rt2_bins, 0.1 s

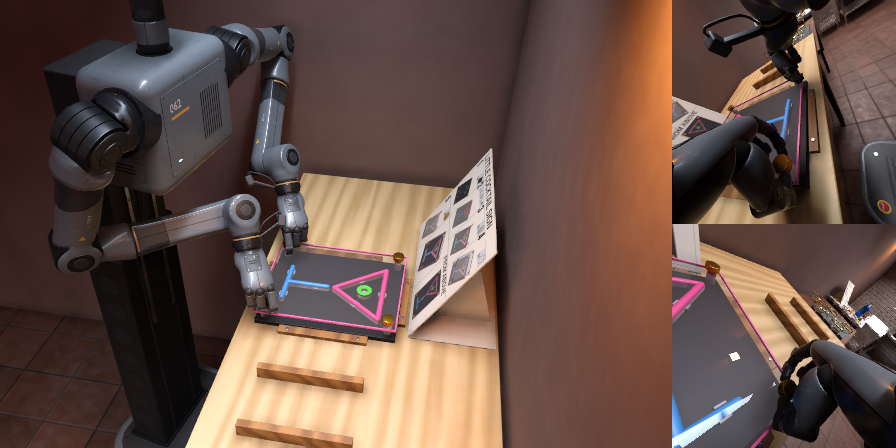R 284 -55 38, 1 2 -100, 62 -78 -1, 9, tips 16 29 107, 25 63 109, 6 44 66, -13 41 58. L 244 160 37, -1 0 -100, -66 75 0, 9, tips 17 -28 107, 25 -64 109, 6 -44 66, -13 -41 58. Base. Camera 798 -937 1006, -29 75 -59, 93 37 1

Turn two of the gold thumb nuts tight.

0 129 127 128 128 129 163 229 128 128 128 128 128 128 128 128 128 128 128 128 127 128 128 129 127 164 227 128 129 128 128 128 128 128 128 128 128 128 128 128 128 128
